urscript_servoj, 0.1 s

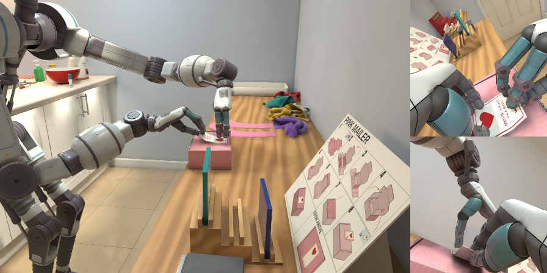R joints 38 16 -47 110 125 52 -104, 727 44 110, 81 9 -57, 58 -8 81, 0, tips 22 50 154, 30 66 156, 6 69 154. L joints 85 31 -62 77 89 -68 -44, 809 54 110, 0 -1 -100, -19 98 -1, 31, tips 21 -32 153, 30 -84 154, 5 -84 154. Torso joints 480. Base. Camera 934 -1098 476, -15 94 -32, 99 16 -1
servoj([0.6612, 0.2793, -0.8144, 1.9192, 2.1800, 0.9085, -1.8202]) # right
rq_move(255) # right
set_thumb([0.022, 0.050, 0.154]) # right
set_index([0.030, 0.066, 0.156]) # right
set_middle([0.006, 0.069, 0.154]) # right
servoj([1.4827, 0.5337, -1.0816, 1.3419, 1.5586, -1.1838, -0.7663]) # left
rq_move(188) # left
set_thumb([0.021, -0.032, 0.153]) # left
set_index([0.030, -0.084, 0.154]) # left
set_middle([0.005, -0.084, 0.154]) # left
set_torso([0.480])
set_base([0.000, 0.000, 0.0000])

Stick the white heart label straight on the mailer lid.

servoj([0.6615, 0.2804, -0.8141, 1.9235, 2.1817, 0.9100, -1.8230]) # right
set_thumb([0.023, 0.055, 0.153]) # right
set_index([0.030, 0.062, 0.154]) # right
set_middle([0.006, 0.067, 0.153]) # right
servoj([1.4668, 0.5319, -1.0857, 1.3359, 1.5519, -1.1640, -0.7789]) # left
set_thumb([0.022, -0.033, 0.154]) # left
set_middle([0.005, -0.083, 0.154]) # left
set_base([0.000, 0.000, -0.0002])
